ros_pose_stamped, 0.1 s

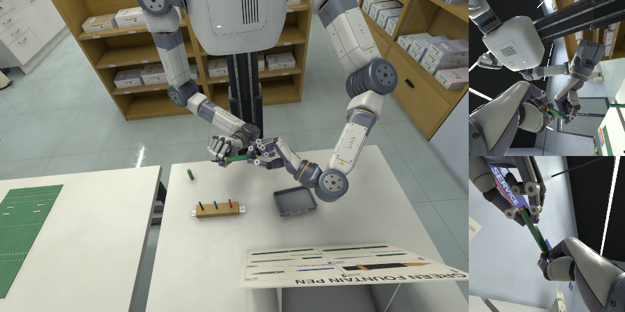R 434 -109 201, 81 -56 -20, 15 -12 98, 0, tips 35 62 106, 21 42 64, 6 40 64, -10 38 59, -22 37 55. L 438 4 241, -10 -98 -19, 88 0 -48, 5, tips 14 -35 124, 24 -57 126, 6 -51 123, -10 -40 60, -21 -39 54. Base. Camera 863 4 755, -64 -7 -76, 2 99 -11
right_pose: {position: {x: 0.4340, y: -0.1092, z: 0.2011}, orientation: {x: 0.688, y: 0.354, z: 0.298, w: 0.559}}
right_gripper: {position: 0.0000}
right_thumb: {thumb_x: 0.0349, thumb_y: 0.0620, thumb_z: 0.1056}
right_index: {index_x: 0.0206, index_y: 0.0415, index_z: 0.0638}
right_middle: {middle_x: 0.0056, middle_y: 0.0398, middle_z: 0.0638}
right_ring: {ring_x: -0.0101, ring_y: 0.0378, ring_z: 0.0586}
right_little: {little_x: -0.0220, little_y: 0.0372, little_z: 0.0547}
left_pose: {position: {x: 0.4380, y: 0.0036, z: 0.2410}, orientation: {x: 0.423, y: 0.646, z: -0.565, w: 0.291}}
left_gripper: {position: 0.0045}
left_thumb: {thumb_x: 0.0139, thumb_y: -0.0345, thumb_z: 0.1238}
left_index: {index_x: 0.0237, index_y: -0.0571, index_z: 0.1257}
left_middle: {middle_x: 0.0057, middle_y: -0.0510, middle_z: 0.1235}
left_ring: {ring_x: -0.0095, ring_y: -0.0401, ring_z: 0.0595}
left_little: {little_x: -0.0210, little_y: -0.0391, little_z: 0.0538}
base: {forward: 0.0000, left: 0.0000, turn_left: 0.000}

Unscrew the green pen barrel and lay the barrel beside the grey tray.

right_pose: {position: {x: 0.4336, y: -0.1092, z: 0.2013}, orientation: {x: 0.691, y: 0.348, z: 0.293, w: 0.562}}
right_thumb: {thumb_x: 0.0296, thumb_y: 0.0811, thumb_z: 0.0793}
right_index: {index_x: 0.0198, index_y: 0.0411, index_z: 0.0633}
right_middle: {middle_x: 0.0056, middle_y: 0.0398, middle_z: 0.0637}
right_ring: {ring_x: -0.0102, ring_y: 0.0379, ring_z: 0.0586}
right_little: {little_x: -0.0215, little_y: 0.0372, little_z: 0.0548}
left_pose: {position: {x: 0.4371, y: 0.0038, z: 0.2408}, orientation: {x: 0.237, y: 0.733, z: -0.623, w: 0.136}}
left_gripper: {position: 0.0000}
left_thumb: {thumb_x: 0.0173, thumb_y: -0.0486, thumb_z: 0.1190}
left_index: {index_x: 0.0215, index_y: -0.0469, index_z: 0.1218}
left_middle: {middle_x: 0.0060, middle_y: -0.0473, middle_z: 0.1219}
left_ring: {ring_x: -0.0096, ring_y: -0.0406, ring_z: 0.0578}
left_little: {little_x: -0.0209, little_y: -0.0401, little_z: 0.0522}
